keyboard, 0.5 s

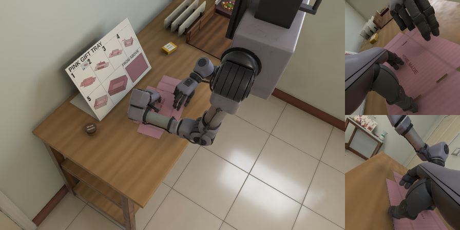R 135 1261 917, -28 89 -37, -58 -46 -67, 57, tips 22 11 124, 24 82 126, 5 83 125, -11 40 66, -27 38 60. L -3 1277 907, -2 100 1, -44 0 -90, 93, tips 15 8 124, 26 -102 125, 5 -98 124, -11 -40 66, -27 -38 60. Base. Camera 1292, 6 82 56, 100 -7 0

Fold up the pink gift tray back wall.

R> a4 r17 w2 k2 q2 l3 x7 thumb -6 1 0 L> z3 middle 0 -1 0
